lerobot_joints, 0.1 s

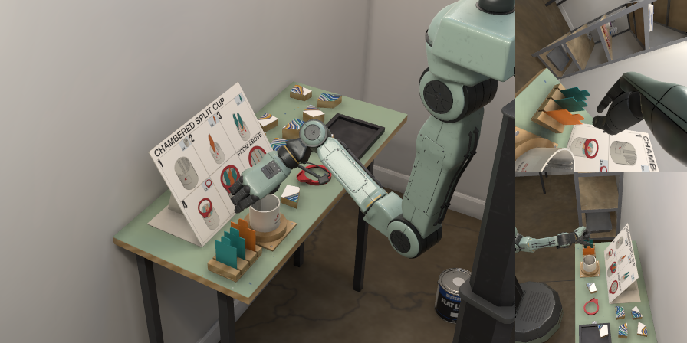R joints 4 2 112 51 -87 -99, 551 144 164, 53 21 -82, -11 98 17, 2, tips 19 41 149, 21 71 150, 8 53 90, -13 49 79. Torso joints 778. Camera -569 1154 1390, 58 -55 -60, -70 -71 -2
{"j1.pos": 3.6, "j2.pos": 2.1, "j3.pos": 112.0, "j4.pos": 51.1, "j5.pos": -86.6, "j6.pos": -99.0, "grip.pos": 2, "thumb_x.pos": 19.3, "thumb_y.pos": 40.7, "thumb_z.pos": 148.6, "index_x.pos": 21.3, "index_y.pos": 71.2, "index_z.pos": 150.0, "middle_x.pos": 7.9, "middle_y.pos": 52.6, "middle_z.pos": 89.7, "ring_x.pos": -13.5, "ring_y.pos": 48.6, "ring_z.pos": 79.2, "t1.pos": 777.7}

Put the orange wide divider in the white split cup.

{"j1.pos": 3.6, "j2.pos": 1.0, "j3.pos": 108.4, "j4.pos": 51.3, "j5.pos": -83.6, "j6.pos": -102.6, "grip.pos": 2, "thumb_x.pos": 19.0, "thumb_y.pos": 40.4, "thumb_z.pos": 148.6, "index_x.pos": 20.6, "index_y.pos": 72.1, "index_z.pos": 150.6, "middle_x.pos": 7.9, "middle_y.pos": 52.5, "middle_z.pos": 90.5, "ring_x.pos": -14.2, "ring_y.pos": 48.3, "ring_z.pos": 79.6, "t1.pos": 777.8}
